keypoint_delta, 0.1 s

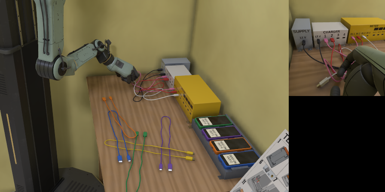R -48 792 1588, 17 87 46, 93 2 -38, 13, tips 22 34 129, 23 79 130, 8 52 89, -14 49 80. Base. Camera 830, 2 49 87, 100 -5 0

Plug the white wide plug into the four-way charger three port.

R512491490500503492493502497t500502500i500496500m500500500r500500500 B500500500
